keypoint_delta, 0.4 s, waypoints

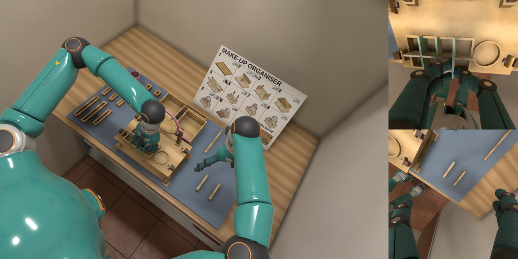R 229 775 350, 1 100 -2, 99 0 12, 126, tips 0 -81 142, 12 80 143, -12 79 144. L -27 877 458, -9 100 3, 81 8 -57, 0, tips 0 7 145, 12 -7 146, -12 -6 146. Base. Camera 1020, 15 84 53, 98 -17 0

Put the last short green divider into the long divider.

R500500500t500500500m500501500 L500502500t500472482i500522488m500525485 B500500500
